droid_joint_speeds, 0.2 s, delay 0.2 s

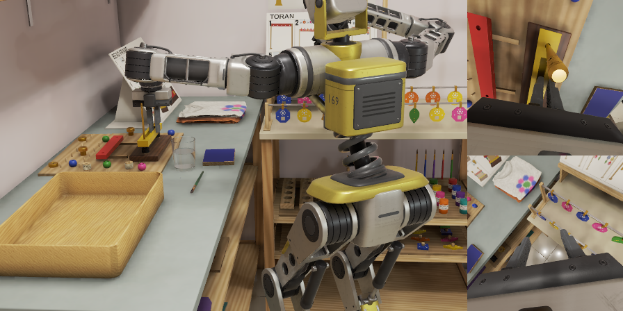R joints 94 57 -69 123 -102 84 47, 457 -176 235, 56 19 -81, 33 -95 0, 60. L joints 103 60 -110 84 -82 83 -6, 484 376 77, 0 0 -100, -48 -88 0, 8. Torso joints 315. Base. Camera -1351 893 591, 88 -37 -31, -40 -92 -4

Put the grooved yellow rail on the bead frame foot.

[0.00, 0.00, 0.00, 0.00, 0.00, 0.00, 0.00, 0.46, 0.00, 0.00, 0.00, 0.00, 0.00, -0.01, 0.00, 1.00, 0.000, 0.000, 0.000, 0.00]
